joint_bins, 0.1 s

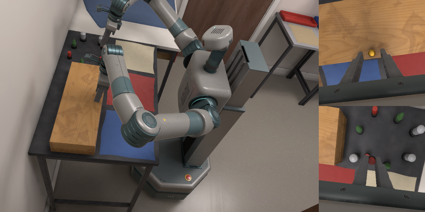R joints 117 45 -91 112 -79 94 -113, 578 -225 138, 25 0 -97, 0 -100 0, 18. L joints 120 34 -98 110 -73 88 -105, 561 132 125, 17 0 -99, 0 -100 0, 47. Torso joints 462. Base. Camera 510 915 1054, -19 -62 -76, -97 2 23

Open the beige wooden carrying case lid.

128 128 128 128 128 128 128 29 127 128 127 129 126 127 129 93 128 128 128 128
